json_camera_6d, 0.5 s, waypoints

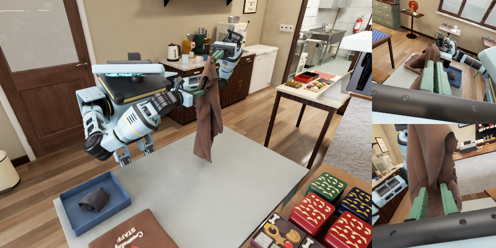R 58 -145 917, 73 -32 61, 68 39 -62, 25. L 127 -292 916, -54 64 -55, -83 -29 48, 4. Base. Camera 1649, 0 -86 -51
{"right": {"position": [0.058, -0.145, 0.917], "rotation": [0.037, -0.866, -0.498, 0.683, 0.386, -0.620], "gripper": 0.025}, "left": {"position": [0.127, -0.292, 0.916], "rotation": [-0.145, -0.714, -0.684, -0.827, -0.292, 0.480], "gripper": 0.004}, "base": [0.000, 0.000, 0.000]}

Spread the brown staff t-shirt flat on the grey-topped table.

{"right": {"position": [0.075, -0.153, 0.931], "rotation": [0.038, -0.866, -0.498, 0.683, 0.386, -0.620], "gripper": 0.025}, "left": {"position": [0.128, -0.293, 0.916], "rotation": [-0.144, -0.716, -0.683, -0.826, -0.293, 0.481], "gripper": 0.004}, "base": [0.000, 0.000, 0.000]}
